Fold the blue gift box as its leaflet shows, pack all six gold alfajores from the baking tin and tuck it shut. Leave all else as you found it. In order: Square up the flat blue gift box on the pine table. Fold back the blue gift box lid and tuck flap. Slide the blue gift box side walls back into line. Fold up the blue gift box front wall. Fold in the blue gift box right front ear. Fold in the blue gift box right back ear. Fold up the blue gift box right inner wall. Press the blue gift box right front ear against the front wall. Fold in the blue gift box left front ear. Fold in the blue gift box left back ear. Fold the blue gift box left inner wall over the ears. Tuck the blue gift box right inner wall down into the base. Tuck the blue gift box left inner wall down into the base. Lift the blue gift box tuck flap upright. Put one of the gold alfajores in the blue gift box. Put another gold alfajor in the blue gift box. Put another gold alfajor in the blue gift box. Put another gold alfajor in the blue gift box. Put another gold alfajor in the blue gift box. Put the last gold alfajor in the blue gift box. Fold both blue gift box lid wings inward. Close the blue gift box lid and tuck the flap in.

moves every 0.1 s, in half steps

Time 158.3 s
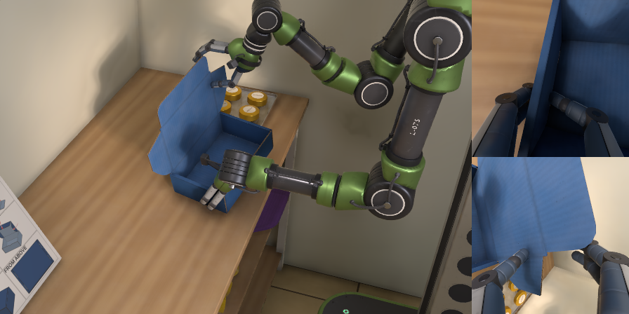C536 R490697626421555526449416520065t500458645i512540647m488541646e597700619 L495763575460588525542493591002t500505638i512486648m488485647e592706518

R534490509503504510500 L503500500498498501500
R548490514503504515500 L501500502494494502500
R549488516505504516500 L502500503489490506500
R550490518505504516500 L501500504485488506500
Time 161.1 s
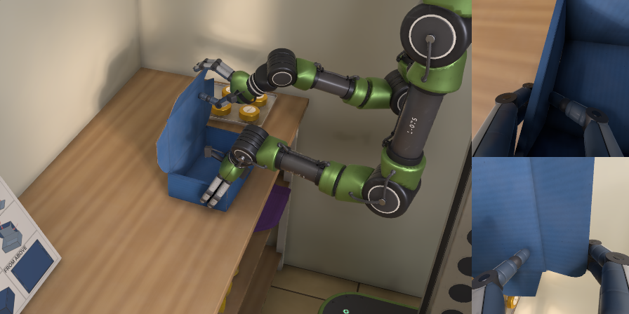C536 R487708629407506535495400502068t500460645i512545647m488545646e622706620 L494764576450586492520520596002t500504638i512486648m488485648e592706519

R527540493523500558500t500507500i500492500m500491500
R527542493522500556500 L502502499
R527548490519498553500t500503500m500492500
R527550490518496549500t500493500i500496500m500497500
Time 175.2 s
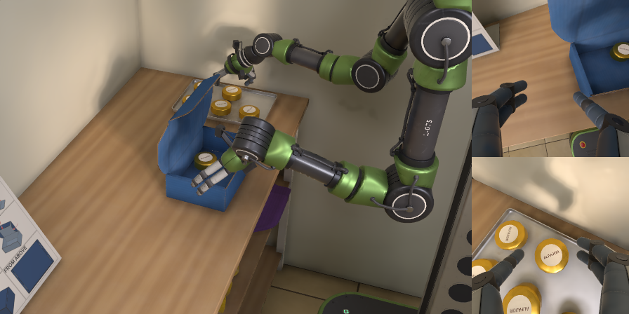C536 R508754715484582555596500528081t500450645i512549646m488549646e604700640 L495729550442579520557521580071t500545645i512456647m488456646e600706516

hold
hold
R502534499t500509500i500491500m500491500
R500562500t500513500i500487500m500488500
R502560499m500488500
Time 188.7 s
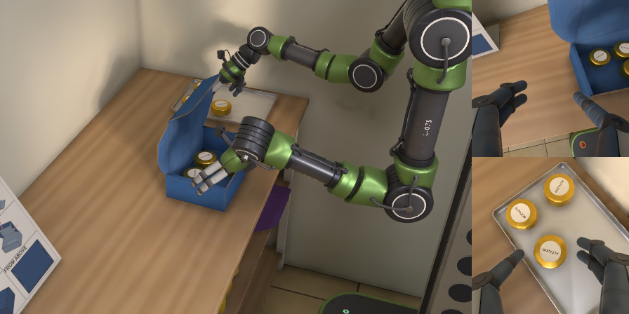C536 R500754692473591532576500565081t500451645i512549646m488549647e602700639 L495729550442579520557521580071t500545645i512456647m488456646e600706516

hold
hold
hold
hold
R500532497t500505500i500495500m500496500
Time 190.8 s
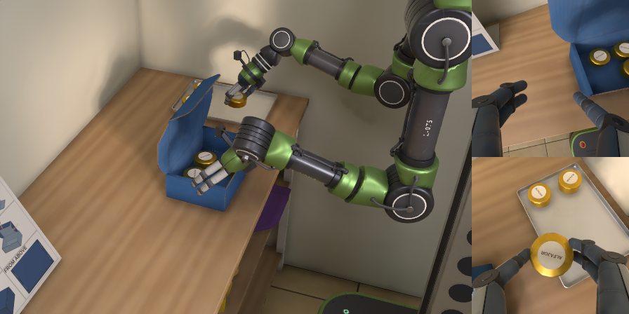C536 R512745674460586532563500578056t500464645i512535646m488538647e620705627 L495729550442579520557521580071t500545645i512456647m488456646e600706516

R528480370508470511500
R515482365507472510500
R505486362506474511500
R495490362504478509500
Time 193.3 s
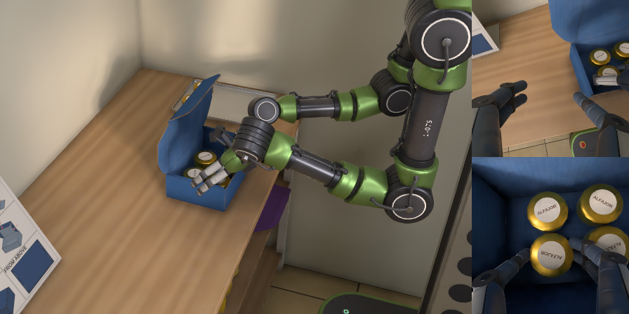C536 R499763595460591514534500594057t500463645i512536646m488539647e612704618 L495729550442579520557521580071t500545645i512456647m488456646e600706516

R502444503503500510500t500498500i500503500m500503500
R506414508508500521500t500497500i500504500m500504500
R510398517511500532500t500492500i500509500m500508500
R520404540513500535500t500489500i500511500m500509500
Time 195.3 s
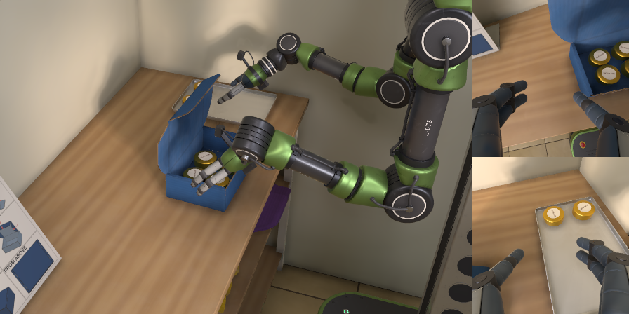C536 R504745683438571533547501588082t500450646i512548646m488548647e618705630 L495729550442579520557521580071t500545645i512456647m488456646e600706516

R416510622502556499500
R427510623501560502500
R439510622501562502500
R452514613501558502500
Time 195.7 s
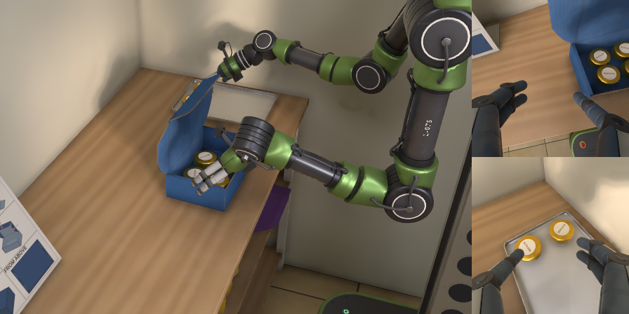C536 R491748706452571552574500568082t500450646i512548646m488548647e602700640 L495729550442579520557521580071t500545645i512456647m488456646e600706516

R459518600501550502500
R467526569501536502500
R472532543501522502500
R483526517502510499500
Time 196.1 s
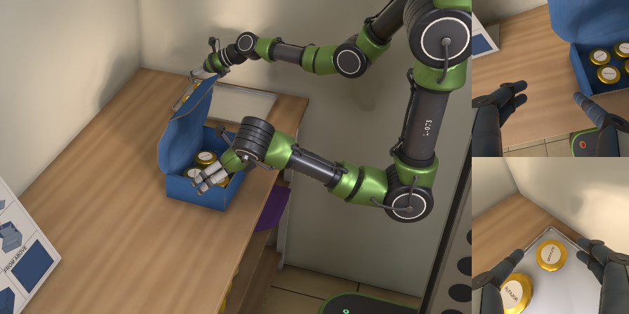C536 R485752720465571562587501548082t500450646i512548646m488548647e590693648 L495729550442579520557521580071t500545645i512456647m488456646e600706516

hold
hold
hold
hold
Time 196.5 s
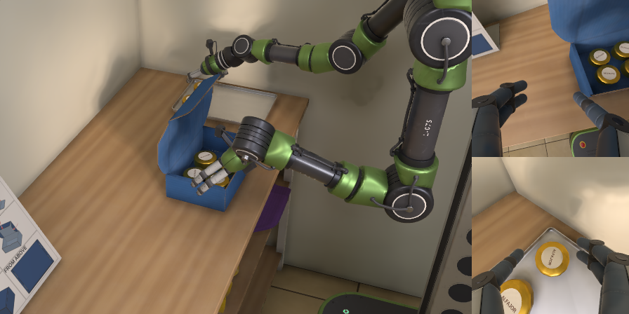C536 R484754721467571562588500547082t500450646i512548646m488548647e588691649 L495729550442579520557521580071t500545645i512456647m488456646e600706516

hold
hold
R500498497
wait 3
R500534500t500503500i500495501m500496500
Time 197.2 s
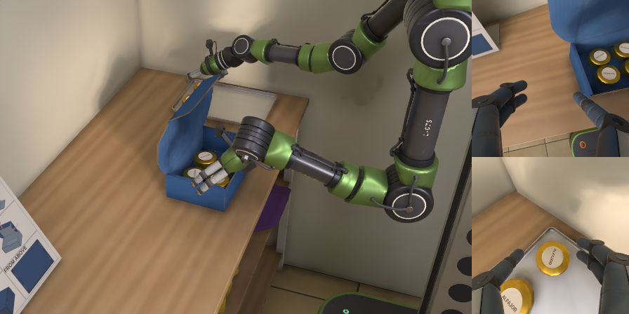C536 R484754721467571562588500547082t500450646i512548646m488548647e588691649 L495729550442579520557521580071t500545645i512456647m488456646e600706516

R500562500t500511500i500487501m500489500
R503560500i500488500m500489500
R503532500t500511500i500489500m500489500
Rt500505500i500495500m500495500
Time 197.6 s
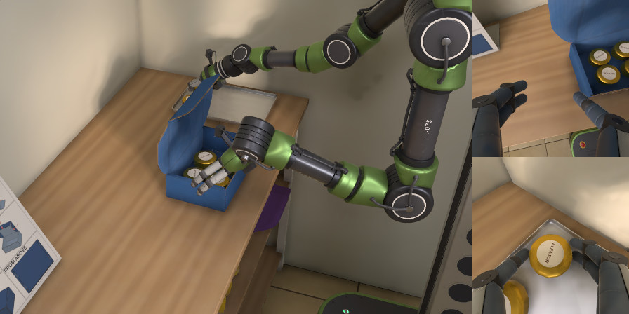C536 R484763721467571563588500547061t500460646i512537647m488539647e584688651 L495729550442579520557521580071t500545645i512456647m488456646e600706516

Rt500500499i500499500m500499500
Rt500504499i500498499m500496499
R502496499t500509499i500495499m500493499
R500476497t500512498i500492498m500491498
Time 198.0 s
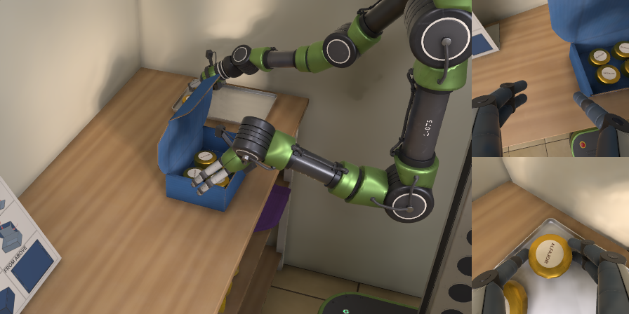C536 R484763721467571562588500547058t500461645i512535646m488538647e584688651 L495729550442579520557521580071t500545645i512456647m488456646e600706516

R502452493498498501500i500493499m500491499
R511430474501490502500t500512498i500491499m500489499
R523420453501480502500
R538432420500464500500
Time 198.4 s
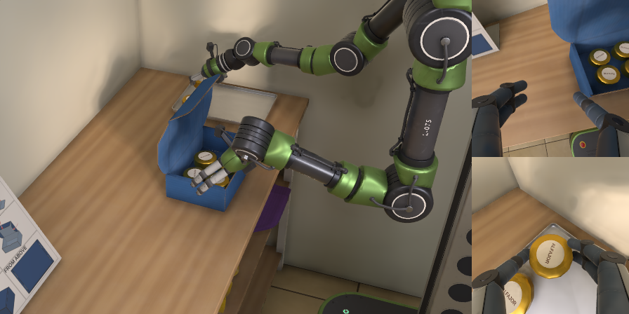C536 R485754717463571561586500552057t500462645i512534646m488538647e591693647 L495729550442579520557521580071t500545645i512456647m488456646e600706516

R549448394500450500500
R562466375500442500500
R573474369500440500500
R585480370500440500500
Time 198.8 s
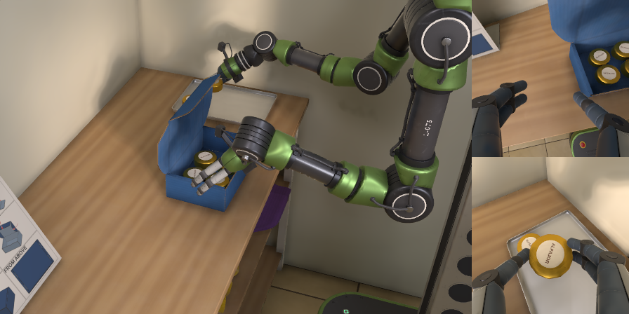C536 R494747698447571547567500575056t500462645i512534647m488538647e607702637 L495729550442579520557521580071t500545645i512456647m488456646e600706516

R593484374500442500500
R591486373498450501500
R581488373498460501500
R561488368498472501500
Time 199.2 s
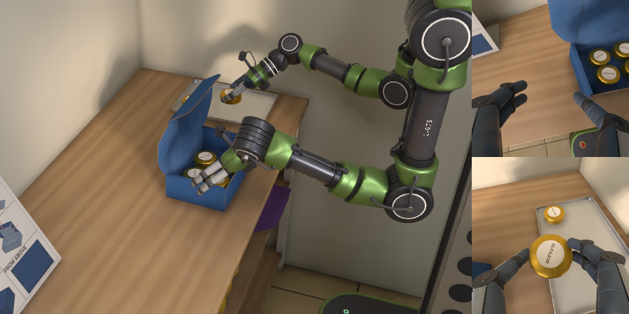C536 R509744676436571530542500591056t500462645i512534647m488538647e623706627 L495729550442579520557521580071t500545645i512456647m488456646e600706516

R542486365500482500500
R527486361500490500500
R515486362
R501488363
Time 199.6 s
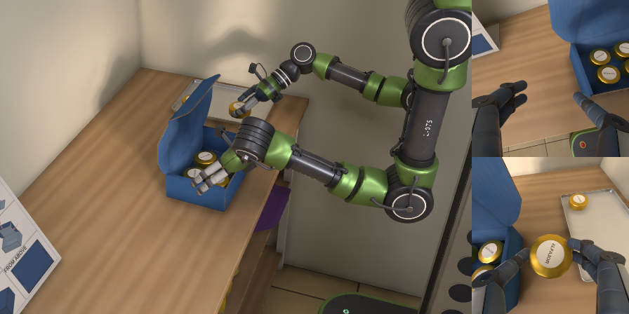C536 R514742653434571525535499594056t500462645i512534647m488538647e635706619 L495729550442579520557521580071t500545645i512456647m488456646e600706516

R487490365
R473492366
R461496367
R453498368
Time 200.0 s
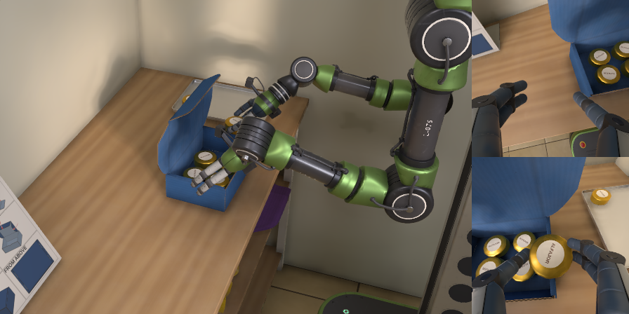C536 R510741630434571525535499594056t500462645i512534647m488538647e638706620 L495729550442579520557521580071t500545645i512456647m488456646e600706516

R448498369
R445500372
R444506377
R441528397
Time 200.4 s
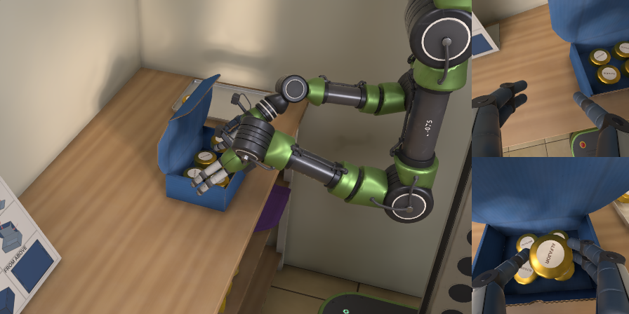C536 R501742609434571525535499594056t500462645i512534647m488538647e629706621 L495729550442579520557521580071t500545645i512456647m488456646e600706516

R442550421
R453566453
R469570475
R487558492
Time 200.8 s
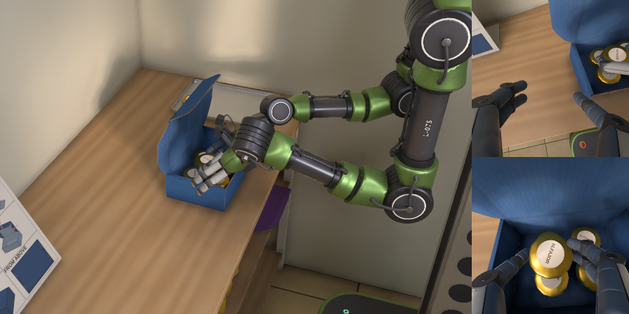C536 R492751598434571525535500594056t500462645i512534647m488538647e619705619 L495729550442579520557521580071t500545645i512456647m488456646e600706516

R497540500
hold
R503508500
hold
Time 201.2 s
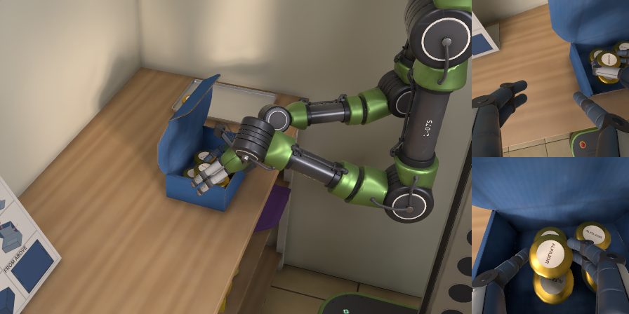C536 R491757598434571524534500594056t500462645i512534647m488538647e618705618 L495729550442579520557521580071t500545645i512456647m488456646e600706516

hold
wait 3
R502500503
hold
hold
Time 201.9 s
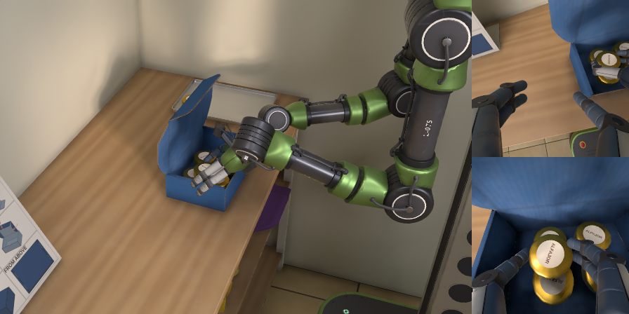C536 R491757598434571524534500594056t500462645i512534647m488538647e618705618 L495729550442579520557521580071t500545645i512456647m488456646e600706516

hold
R501498502t500508499i500494499m500492499
R502492499t500503500i500498500m500497500
R502470499t500499500i500501500m500501500
R507446500t500498500i500502500m500502500
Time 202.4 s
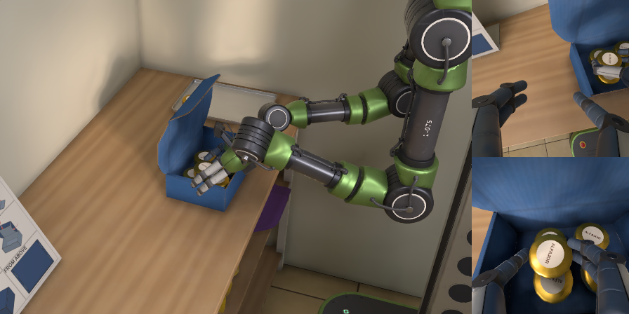C536 R491754598434571524534500594059t500461645i512535647m488539647e618705618 L495729550442579520557521580071t500545645i512456647m488456646e600706516

R522424503t500497500i500503500m500503500
R542418514t500496500i500506500m500505500
R554436547499500498500t500490500i500513500m500510500
R558460582499500496500i500512500m500508500
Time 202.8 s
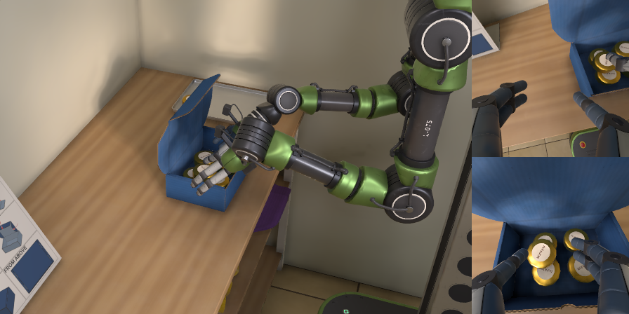C536 R498742602434571524534500594072t500455645i512543647m488545647e624706620 L495729550442579520557521580071t500545645i512456647m488456646e600706516

R556482610498500494500
R554492624498500494500
R555496628498500494500
R555498631498500494500
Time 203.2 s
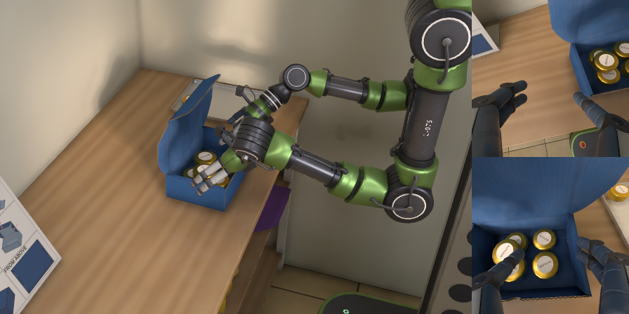C536 R507741623437574522533500594081t500450645i512548647m488548647e633706621 L495729550442579520557521580071t500545645i512456647m488456646e600706516

R550500632498502494500
R543502635498502494500
R530506642
R515508648
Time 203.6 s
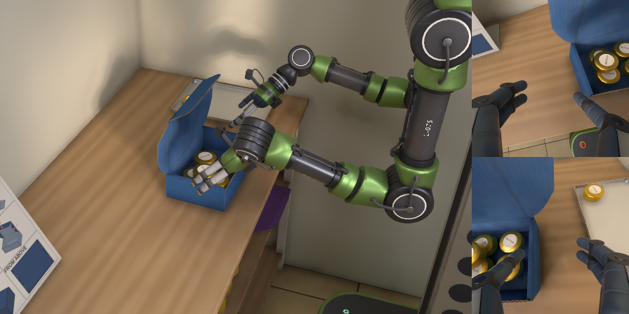C536 R514742646439576521534501594081t500450645i512549647m488548647e635706620 L495729550442579520557521580071t500545645i512456647m488456646e600706516

R496512652500502497500
R480512651500504497500
R456512642501510494500
R432512630500518493500
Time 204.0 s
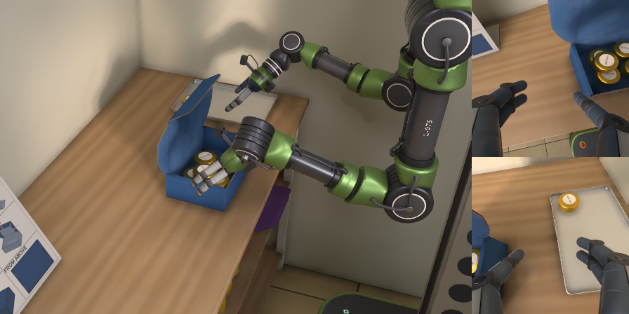C536 R509744671441577523536501593081t500450645i512549647m488548647e623706626 L495729550442579520557521580071t500545645i512456647m488456646e600706516

R406512612498528491500
R388512598496536491500
R380512586494544489500
R381514581493548488500
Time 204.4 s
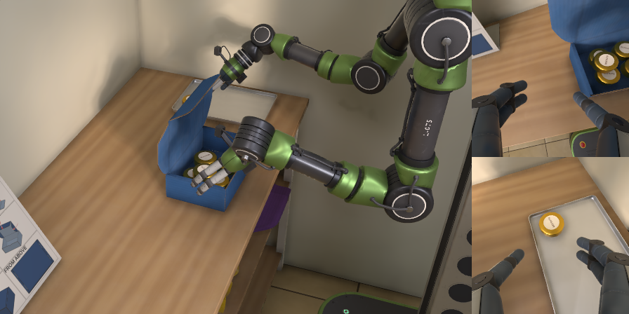C536 R490747689451581532555501583081t500450645i512549647m488548647e603700639 L495729550442579520557521580071t500545645i512456647m488456646e600706516

R398520568494546489500
R420524554494538492500
R448530534496524495500
R466530518499514498500
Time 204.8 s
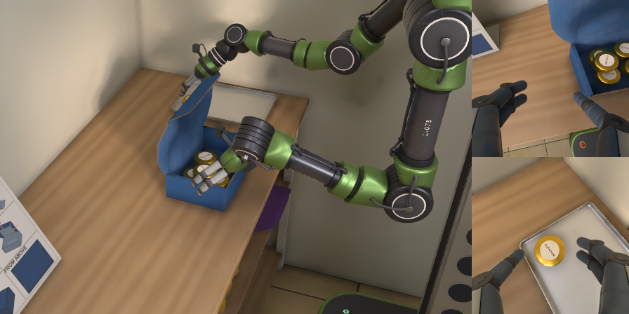C536 R477752698463585537571500571081t500450645i512549647m488548647e586691647 L495729550442579520557521580071t500545645i512456647m488456646e600706516

R484522505
hold
hold
hold
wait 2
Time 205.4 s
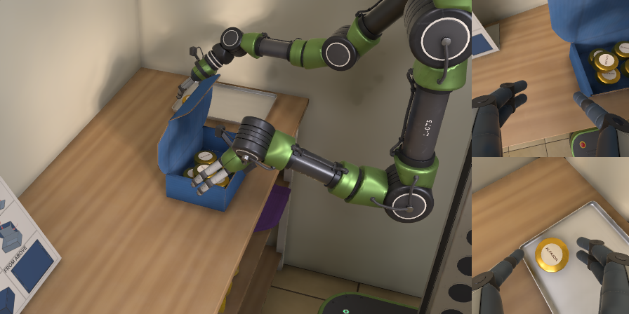C536 R476754699463585538572500569081t500450645i512549647m488548647e583688648 L495729550442579520557521580071t500545645i512456647m488456646e600706516

hold
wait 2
R502532499t500509500i500492500m500492500
R502562499t500513500i500488500m500489500
R503560498t500513500i500488500m500489500
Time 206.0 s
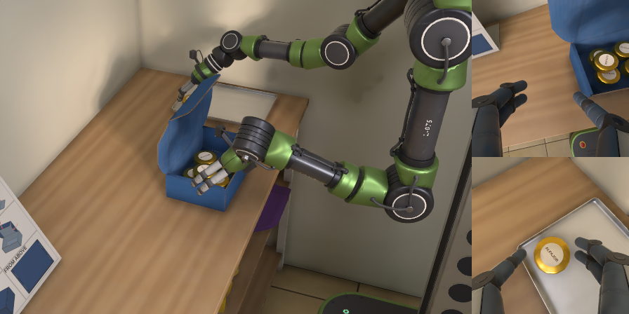C536 R476759699463585538572500569070t500457645i512543647m488543647e581687649 L495729550442579520557521580071t500545645i512456647m488456646e600706516

R503534498t500502500i500499500m500499500
Rt500505500i500496500m500496500
Rt500509499i500494499m500493499
Rt500512498i500491499m500490499
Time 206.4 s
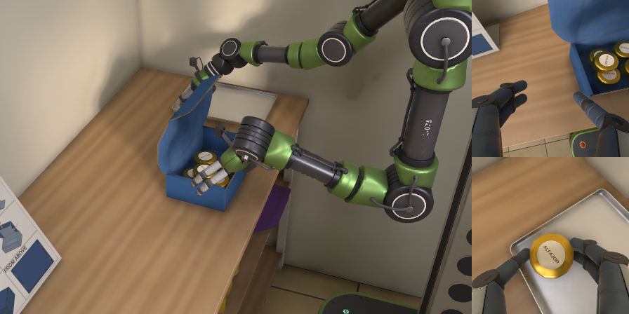C536 R476763699463585538572500569058t500463645i512537647m488540647e580686650 L495729550442579520557521580071t500545645i512456647m488456646e600706516

R502496499
R502476499t500511498i500492499m500488498
R505452496500498500500
R524428485502490503500
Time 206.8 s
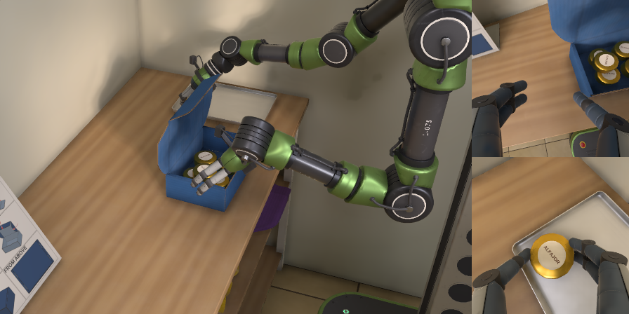C536 R476760699463585538572500570056t500464645i512536646m488539647e581687649 L495729550442579520557521580071t500545645i512456647m488456646e600706516

R546416468504480505500
R581426448506468508500
R607442429508458511500
R625464417508454511500
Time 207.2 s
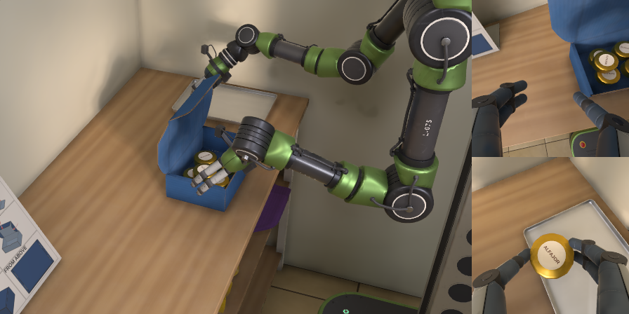C536 R486748691454582534560500580056t500464645i512536646m488539647e597697642 L495729550442579520557521580071t500545645i512456647m488456646e600706516

R632474413507454512500
R624482406506462511500
R608484398504468509500
R580486386502478506500
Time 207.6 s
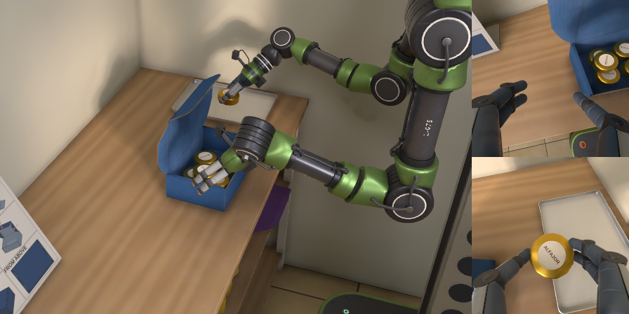C536 R507744675442577525540500592056t500464645i512536646m488539647e618705630 L495729550442579520557521580071t500545645i512456647m488456646e600706516

R554486375
R531486367
R516486364
R501488363500498500500
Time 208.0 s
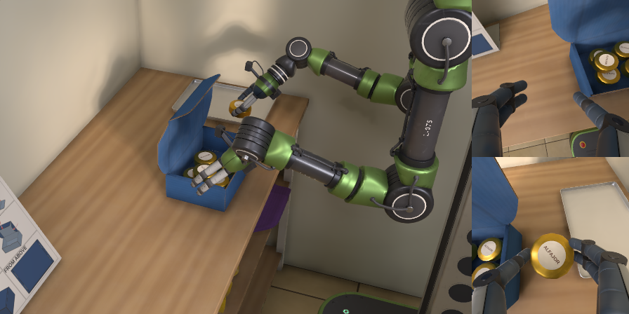C536 R514742654440577522535500594056t500464645i512536646m488539647e631706621 L495729550442579520557521580071t500545645i512456647m488456646e600706516

R487490365
R470494368
R456500373
R442516388498498497500
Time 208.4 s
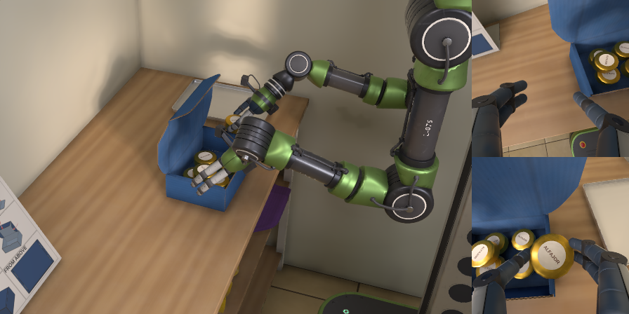C536 R510741631440577523535499594056t500464645i512536646m488539647e634706621 L495729550442579520557521580071t500545645i512456647m488456646e600706516

R438536409496498491500
R443562440493500483500
R457578465491500477500
R475570486
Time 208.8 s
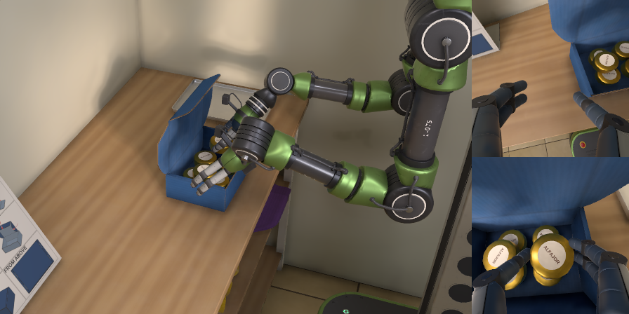C536 R500750619447582520535499594056t500464645i512536646m488539647e622706621 L495729550442579520557521580071t500545645i512456647m488456646e600706516

R489548496
R499524498498500497500
hold
hold
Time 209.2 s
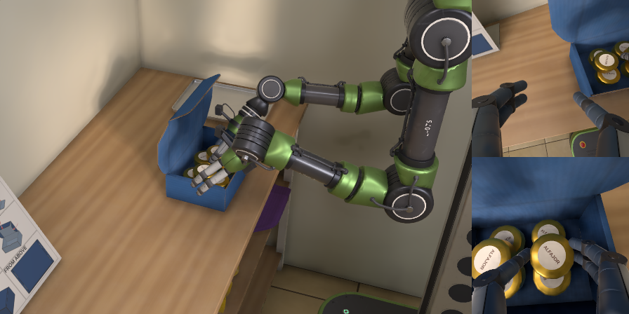C536 R498757618450585519535500594056t500464645i512536646m488539647e618705622 L495729550442579520557521580071t500545645i512456647m488456646e600706516

R503500500
hold
hold
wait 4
R503498500t500505500i500496500m500494500 L479506533520504507500
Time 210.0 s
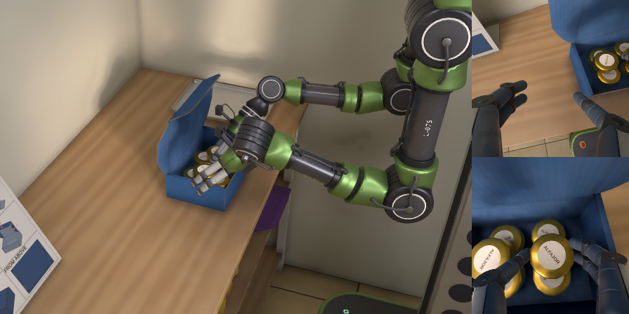C536 R498757618450585518534500594056t500464645i512536646m488539647e618705622 L495729550442579521557521580071t500545645i512456647m488456646e600706516

R503490500t500501500i500499500m500500501 L454510562539510516500
R506470501502500506500t500499500i500502500m500502500 L429506575547516520500
R510448503504498512500t500497500i500503500m500503500 L417494569541520519500
R530426510507496520500t500496500i500504500m500504500 L410482557533522515500
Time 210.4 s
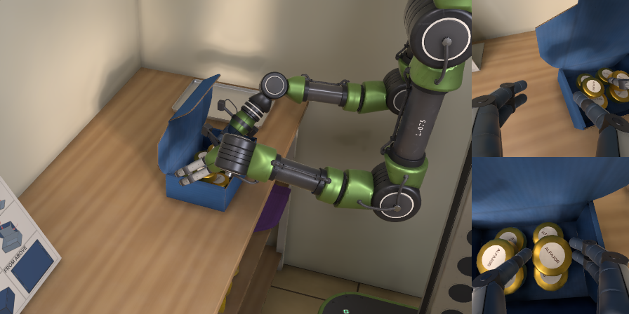C536 R499752619447583519534500594061t500462645i512538647m488541647e620705621 L483730563438565544563507577071t500545645i512456647m488456646e594706516

R549412523509494523500t500493500i500506500m500505500 L406474547527522513500
R565420551512486523500t500494500m500502500 L405470543524524509500
R571432579513476520500i500504500 L410470539520524507500
R568448602513470518500 L436478528514516505500
